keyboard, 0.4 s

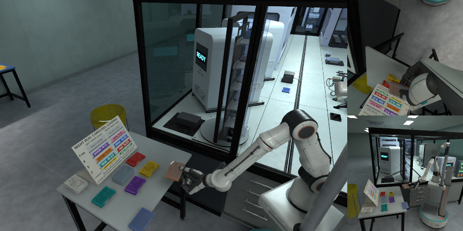R 41 912 844, -75 1 66, 2 100 0, 10, tips 21 51 176, 33 83 177, 9 83 177, -14 61 80, -31 59 73. Base. Camera 1094, 0 53 85, 100 1 0

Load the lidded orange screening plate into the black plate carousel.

> d62 r75 w45 k1 q7 x10
